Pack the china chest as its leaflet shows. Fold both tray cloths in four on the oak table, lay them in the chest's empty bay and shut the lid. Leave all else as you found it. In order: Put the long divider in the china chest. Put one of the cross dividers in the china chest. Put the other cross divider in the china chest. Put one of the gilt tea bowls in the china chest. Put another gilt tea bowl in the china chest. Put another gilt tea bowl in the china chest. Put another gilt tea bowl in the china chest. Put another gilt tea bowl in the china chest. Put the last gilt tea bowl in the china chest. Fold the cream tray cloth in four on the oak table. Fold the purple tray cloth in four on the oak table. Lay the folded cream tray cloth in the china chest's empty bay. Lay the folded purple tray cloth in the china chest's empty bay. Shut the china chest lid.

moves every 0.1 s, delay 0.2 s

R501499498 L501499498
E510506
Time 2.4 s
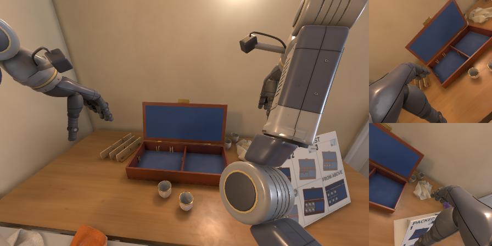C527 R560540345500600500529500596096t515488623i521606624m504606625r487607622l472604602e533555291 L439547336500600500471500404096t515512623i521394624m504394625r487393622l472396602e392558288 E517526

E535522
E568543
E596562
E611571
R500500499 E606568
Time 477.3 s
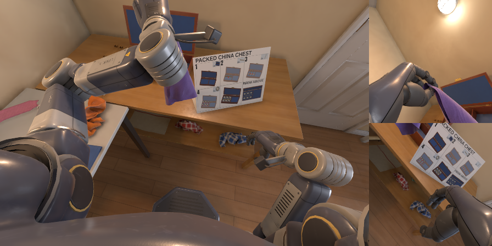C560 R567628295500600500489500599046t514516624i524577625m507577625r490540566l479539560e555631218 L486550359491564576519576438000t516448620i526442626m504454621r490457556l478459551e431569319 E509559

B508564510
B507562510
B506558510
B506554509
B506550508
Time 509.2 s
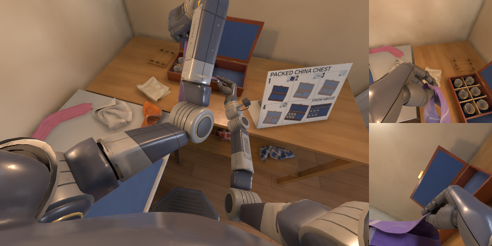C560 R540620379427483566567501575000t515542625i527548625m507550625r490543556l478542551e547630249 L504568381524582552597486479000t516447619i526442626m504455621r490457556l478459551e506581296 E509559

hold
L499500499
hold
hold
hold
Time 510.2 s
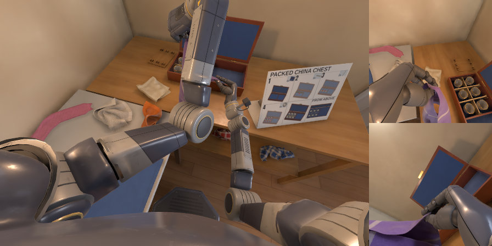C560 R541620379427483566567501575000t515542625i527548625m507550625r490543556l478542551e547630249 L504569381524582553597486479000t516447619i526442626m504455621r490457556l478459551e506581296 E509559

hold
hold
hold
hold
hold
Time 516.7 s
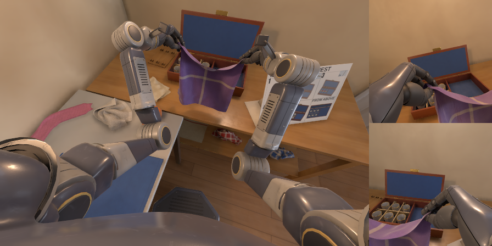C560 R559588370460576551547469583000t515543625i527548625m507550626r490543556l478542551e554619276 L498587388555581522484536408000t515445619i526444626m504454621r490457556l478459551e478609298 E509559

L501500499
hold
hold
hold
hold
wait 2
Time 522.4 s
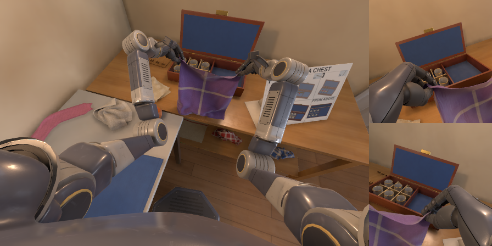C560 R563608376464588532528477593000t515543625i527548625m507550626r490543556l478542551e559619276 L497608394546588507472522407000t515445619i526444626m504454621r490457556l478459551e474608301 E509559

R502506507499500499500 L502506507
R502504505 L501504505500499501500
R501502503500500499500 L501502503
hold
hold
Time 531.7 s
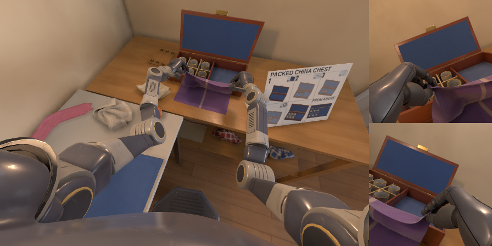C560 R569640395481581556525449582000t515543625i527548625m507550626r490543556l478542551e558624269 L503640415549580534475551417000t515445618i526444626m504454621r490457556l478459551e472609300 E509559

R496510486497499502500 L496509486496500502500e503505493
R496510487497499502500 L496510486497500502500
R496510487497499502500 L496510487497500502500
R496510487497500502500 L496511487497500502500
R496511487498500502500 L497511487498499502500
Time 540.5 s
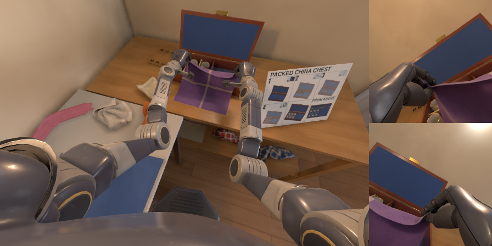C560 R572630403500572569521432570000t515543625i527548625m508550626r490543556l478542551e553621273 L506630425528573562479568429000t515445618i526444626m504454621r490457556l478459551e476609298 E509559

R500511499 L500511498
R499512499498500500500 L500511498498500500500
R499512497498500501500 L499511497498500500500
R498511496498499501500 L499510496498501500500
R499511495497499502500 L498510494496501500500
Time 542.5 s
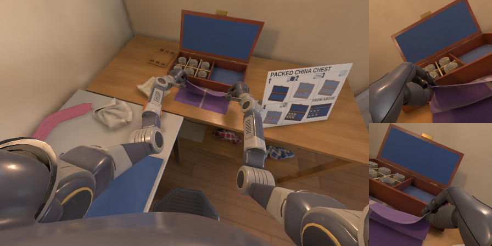C560 R568654391481583552526453584000t515543625i527548625m508550626r490543556l478542551e558625266 L502654412538585536474547416000t515445618i526444626m504454621r490457556l478459551e470614296 E509559

R498504494 L498504495498501500500
R499501497499500501500 L499502496
R500500498
hold
hold
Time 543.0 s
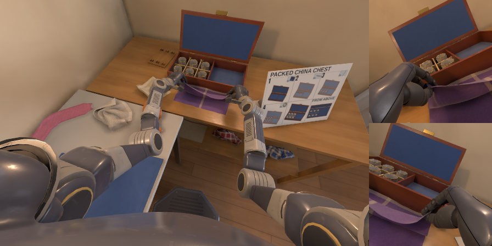C560 R567657388478584550526456586000t515543625i527548625m508550626r490543556l478542551e559626264 L501657409539586533474544414000t515445618i526444626m504454621r490457556l478459551e470615295 E509559

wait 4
R499500498 L499500498
R499501497 L499501497499500500500
R498503495 L498503495
R498504494499500501500 L498504494
R497505492 L498505492499500500500
R497506491499500501500 L497506492
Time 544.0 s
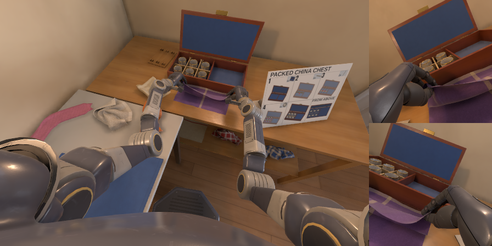C560 R567658387478584550526456586000t515543625i527548625m508550626r490543556l478542551e558627262 L500658408538587532474543414000t515445618i526444626m504454621r490457556l478459551e469616294 E509559

R497506491499499501500 L497507491499500500500
R497506492 L497506491499500500500
R498506492499500501500 L497505491499500501500
R498506492 L497506491
R497506491 L498505492
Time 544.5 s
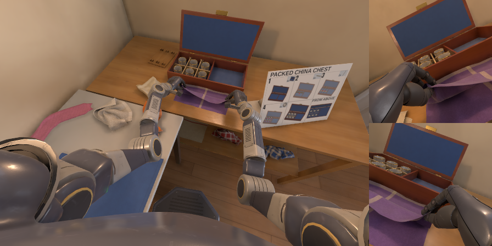C560 R565661383476584548526458587000t515543625i527548625m508550626r490543556l478542551e558628259 L499662404538587530474542413000t515445618i526444626m504454621r490457556l478459551e469618291 E509559

R497505491 L498505492
R498505492 L497505492
R498505492 L497505492
R498505493 L498505492500500501500
R497505493 L498504492
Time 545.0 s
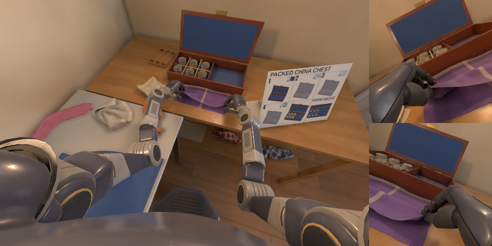C560 R564665379475585547527459587000t515543625i527548625m508550626r490543556l478542551e558629255 L497665400538588530473541413000t515445618i526444626m504454621r490457556l478459551e468621287 E509559

R497504492 L498504493
R498503493 L498504493
R498503494 L498502493
R498503494 L498502493
R498502494 L499502494
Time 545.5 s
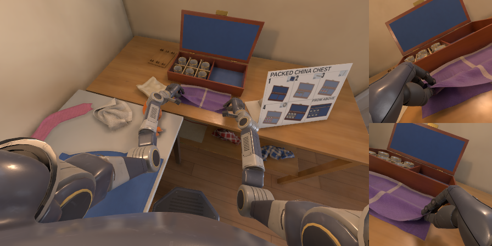C560 R563668375475585547527459587000t515543625i527548625m508550626r490543556l478542551e557630252 L496668397537588530473541413000t515445618i526444626m504454621r490457556l478459551e468623283 E509559

R498501495 L499501496
R499501496 L499501497
L499501497
hold
hold
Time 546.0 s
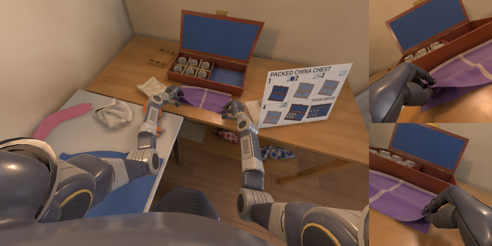C560 R562669373475585547527459587000t515543625i527548625m508550626r490543556l478542551e557631249 L496669395537588530473541413000t515445618i526444626m504454621r490457556l478459551e467624281 E509559

hold
Rt505540477i490482491m496479487 Lt505479486i493521490m501509494
Rt506543474i490480490m495478486 Lt505477484i493522489m501510493
Rt506539477i491483491m496480487r500500501l500500501 L500498499500499500500t505480487i493520491m501509495r500500501
Rt503522489i496494497m499491493r500499502l500500503 Lt501495497i495512495m500501500r500501502l500500502
R499498499t501500498i500507501m500503498r500498505l500499505 Lt499513504i497502499m501492504r500501505l501503505
Rt501492500i500511501m500507499r500498508l501498505 Lt498519506i496498500m501489504r500502506l501502505
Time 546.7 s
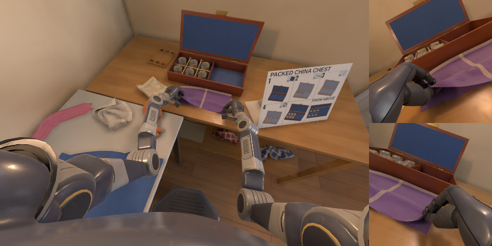C560 R562669373475585547527459587000t514544625i525548625m507550626r490543556l478542551e557631249 L496669394537588530474541413000t516445618i527444626m505454620r490457556l478459551e467624281 E509559

Rt500490500i499509500m499507500r500499507l500499503 Lt499523507i497498500m501487505r500501504l500501503
R500500499t499491501i499505499m499506501l500500503 Lt498525507i496501499m502485505l500500502
Rt500496500i499501499m499502500r500500502l500500502 Lm502489504r500500502l500500502
R500499499t500500501i500499500 Lt500502500m501499500
Rt500499500i500501500m500501500r500500501 Lt500498499i501497500m500500499r500500502l500500502
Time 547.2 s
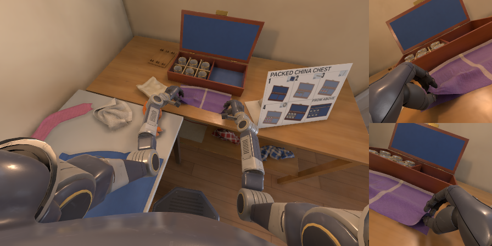C560 R562669373475585547527459587008t515536624i524559626m507558625r490540565l478540557e557631249 L496669394536588530474541413008t515464625i524442626m506442625r490459562l478461556e467624280 E509559

Rl500499501 L499498499r500500502
R500498498t500496500i500504500m500504500 Lt500501499i501495500m499497499
Rm500504500 Lt500502500l501500501
Rt500497500l501500501 L500498498m500498500r500501501
hold
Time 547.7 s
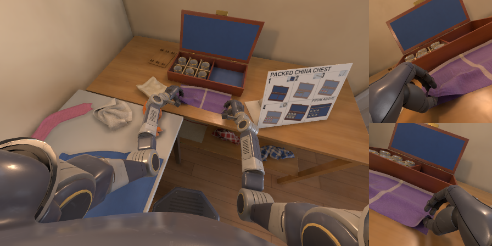C560 R562669373475585547527459587012t515533624i524560625m506560625r490540566l478539559e557631249 L496669394536588530474541413013t515467624i524439625m507439625r490459565l478461559e467624280 E509559

R499499499t500497500i500503500m500503500 Lt500503500i500497500m500497500
R499498499
R499498498t500497500i500504500m500503500 L499498498500500501500t500504500i500496500m500497500
R499498496499500500500i500502500 L499497496
R499497494498500499500t500498500i500502500m500502500 L498497494500500501500m500499500
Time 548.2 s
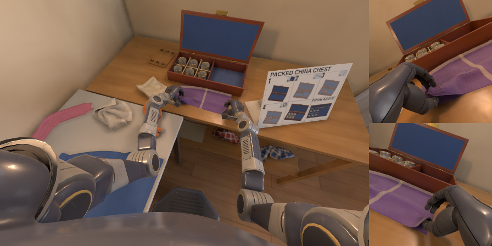C560 R562668373475585547527459587021t515529625i524565625m506565625r490540566l479539560e557631249 L496669394536588530474541413021t515471624i524435625m506435625r490460566l479461560e467625280 E509559

R498497492m500501500 L498497493499499502500
R497497491499501499500m500501500 L497498492499499503500t501501500m500499500
R497497491498501499500 L497497492499499502500
R498495492497500499500t500498500i500501500m500501500 L498495493499499502500t500502500i500498500m500498500
R498492493497501499500m500501500 L499492493498500503500
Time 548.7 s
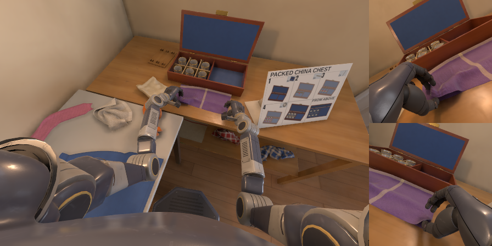C560 R561667370477586546527461588026t515527625i524567625m506567625r490540566l479539560e556632246 L494668391533590530473539412026t515473624i524433625m506433625r490460566l479461560e467626277 E509559

R498487494495501498500t501496500i500503500m500503500 L500487494497500503500t500503500i500497500m500497500e507499499
R500482495494501496500 L500482495496499504500
R501479496493502496500t500496500i500504500m500504500 L500479495495499504500t500504500i500497500m500496500
R500478495492502496500 L500478495495499504500
R500478495493502496500t500497500i500504500m500504500 L500479496495499504500t500504500i500496500m500496500
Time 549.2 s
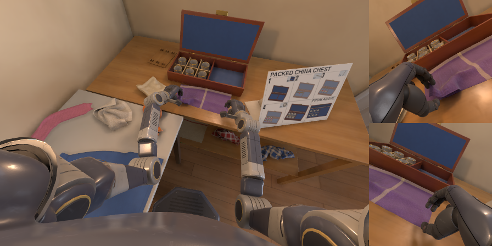C560 R561662366481590539527467590032t515523625i524570625m506570625r490540566l479539560e555632245 L494662388527593526472533410032t515476624i524430625m506430625r490460566l479461560e469626275 E509559

R500479496493502497500 L500479496495500504500
R500483496494501497500t500498500 L500482496496500503500
R500488497496501498500t500498500i500501500m500501500 L501488497497500502500i500499500
R499493498497500499500 L501493498498500501500t500501500
hold
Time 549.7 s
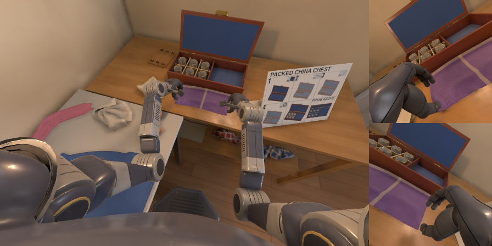C560 R561651363489596527528477593040t515520625i524575625m506575625r490540566l479539560e554631250 L493651386521596517472523407040t515481624i524426625m506425625r490460566l479461560e472625278 E509559

R500499499500500500500
hold
hold
hold
R501495497500499499500
R503489495500498498500
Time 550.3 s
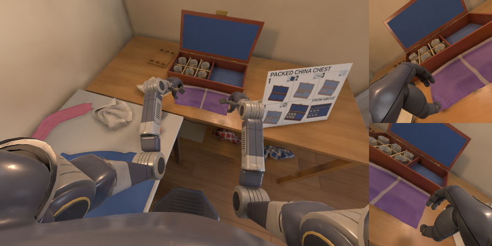C560 R561649363489596525529479594041t515518625i524575625m506575625r490540566l479539560e554630252 L494650385520597515471521406041t515481624i524425625m506425625r490460566l479461560e472624279 E509559

R505482492501496497500
R508475488501495496500
R510468485501494495500
R511464484501492494500
R512462483501492494500e500497510
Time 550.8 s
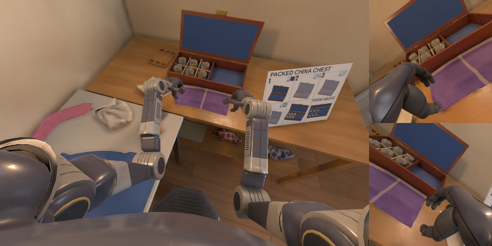C560 R564642360492597525522477595041t515518625i524575625m506575625r490540566l479539560e555631251 L494650385520597515471521406041t515481624i524425625m506425625r490460566l479461560e472624278 E509559

R513463483500492494500
R513464482500490495500
R516465480500489496500
R518467479500488498500
R520469478500487499500
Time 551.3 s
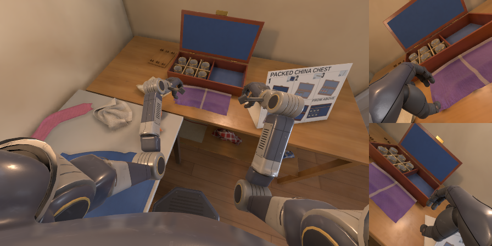C560 R571622351499597526504474597041t515518625i524575625m506575625r490540566l479539560e556629256 L494650385520597515471521406041t515481624i524425625m506425625r490460566l479461560e472624279 E509559

R521470478500486500500
R522470478500485500500
R522470477500485500500
R521471478499486501500 L499499499
R518474481499488501500e532482516
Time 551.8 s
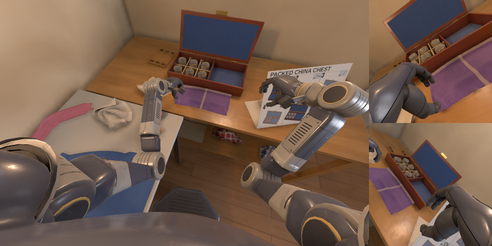C560 R582605339495596526479474594042t515518625i524575625m506575625r490540566l479539560e564624268 L494650385520597516471521406041t515481624i524425625m506425625r490460566l479461560e472624279 E509559

R515477484500489500500e545487497
R514479484500490500500e554488484
R517476481500489500500e558483478
R520472478500486501500e559475476
R521470477499485501500e554470475
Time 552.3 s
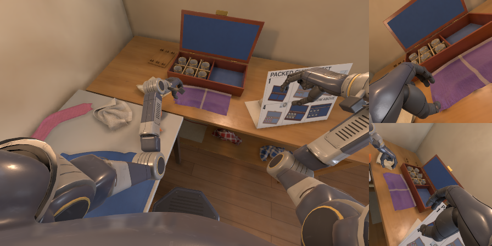C560 R592591329489597524457474587042t515518625i524575625m506575625r490540566l479539560e586615271 L493650385520597515471521406041t515481624i524425625m506425625r490460566l479461560e472624278 E509559

R520471477500486501500e546468475
R518473480500487501500e537469477
R514477483500489500500e529472480
R509483487500492500500e519479485
R506489492500495500500e511487491
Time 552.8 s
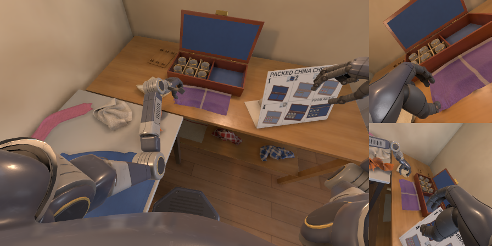C560 R603576317483597519436474573042t515518625i524575625m506575625r490540566l479539560e613599258 L493650386520597516471521406041t515481624i524425625m506425625r490460566l479461560e472624279 E509559

R502495496e505494496
hold
hold
hold
hold
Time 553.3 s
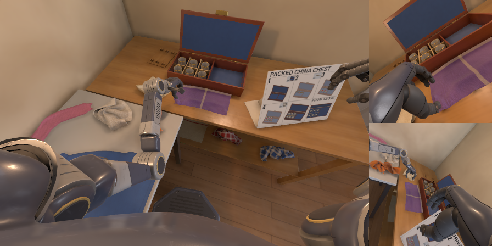C560 R607571314482597517430475567042t515518625i524575625m506575625r490540566l479539560e619592253 L493650386520597515471521406041t515481624i524425625m506425625r490460566l479461560e472624279 E509559

R498499499
hold
R498499500
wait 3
L500498500
L501494501501501500500
L502489502503502500500
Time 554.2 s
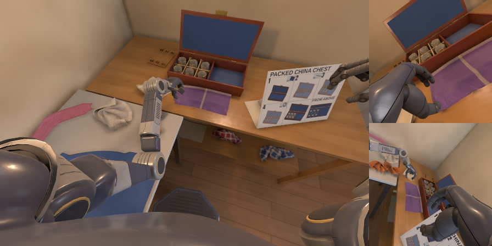C560 R606571314482597517430475567042t515518625i524575625m506575625r490540566l479539560e619592254 L493650386520597516471521406041t515481624i524425625m506425625r490460566l479461560e472624279 E509559

L503484504504503500500e496498505
L505479505505504500500e494498508
L505475505506506499500e493498509
L507471505507507499500e492497511
L508467505507508500500e491496512
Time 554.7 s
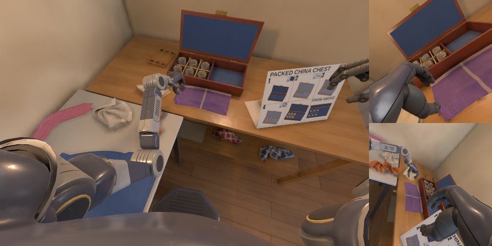C560 R606571314482597517430475567042t515518625i524575625m506575625r490540566l479539560e619592254 L496641388521596521466527410041t515481624i524425625m506425625r490460566l479461560e471623281 E509559

L510465503508509501500e490495513
L510463501510510502500e487495514
L511463499510512503500e485495514
L511463496510513503500e483494516
L511465492510514504500e481493515
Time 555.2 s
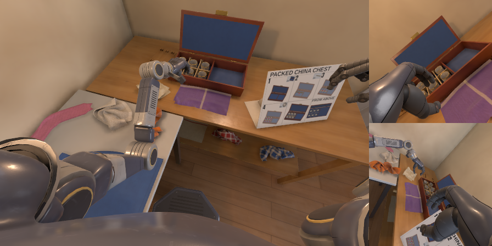C560 R606571314482597517430475567042t515518625i524575625m506575625r490540566l479539560e619592254 L502623391523592532450539423041t515481624i524425625m506425625r490460566l479461560e465622287 E509559

L511468488510515505500e479492514
L512473485509516507500e476491514
L511480481508517508500e474491513
L509486477508517509500e472491511
L508493474507518510500e471490509
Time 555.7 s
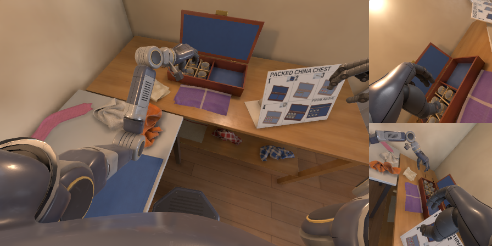C560 R606571314482597517430475567042t515518625i524575625m506575625r490540566l479539560e619592254 L509605385523588542427544449041t515481624i524425625m506425625r490460566l479461560e454618295 E509559

L505501471505518511500e470489508
L501509469503518512500e469489506
L498515467501518512500e468488504
L494520466499518512500e467487501
L489525464498517512500e468487499
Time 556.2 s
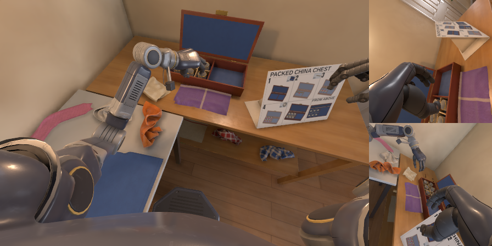C560 R606571314482597517430475567042t515518625i524575625m506575625r490540566l479539560e619592254 L512605370519588544406530482041t515481624i524425625m506425625r490460566l479461560e437613299 E509559

L485529463497516512500e468488496
L482531462495515511500e469487494
L480530462493514510500e471487493
L478530461491513509500e474488492
L477529461490512508500e476488491
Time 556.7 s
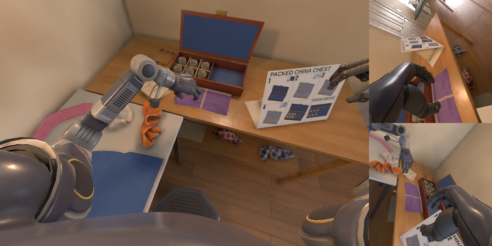C560 R606571314482597517430475567042t515518625i524575625m506575625r490540566l479539560e619592254 L505621350511593534401508511041t515481624i524425625m506425625r490460566l479461560e419606297 E509559

L478526462491511507500e478489490
L479523463491510505500e480490489
L479520464490508504500e482490490
L481517467490507504500e485491491
L484513471492506503500e489493492
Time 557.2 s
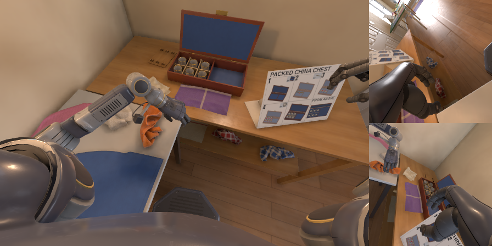C560 R606571314482597517430475567042t515518625i524575625m506575625r490540566l479539560e619592254 L492636328504599516405499531041t515481624i524425625m506425625r490460566l479461560e405600290 E509559

L486510476493504502500e491494493
L489508480494503502500e493495495
L492505485495502501500e496497497
L495503491497501501500e498498499
L498501496
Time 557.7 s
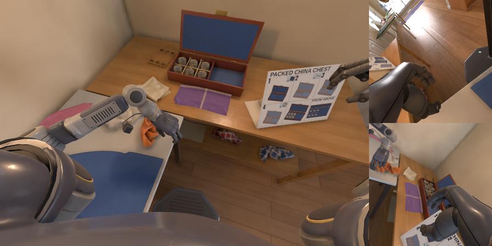C560 R606571314482597517430475567042t515518625i524575625m506575625r490540566l479539560e620592254 L485643314500600502408500540041t515481624i524425625m506425625r490460566l479461560e398597285 E509559

hold
L499500499
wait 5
L499500500
hold
hold
hold
B502499500
B508496502
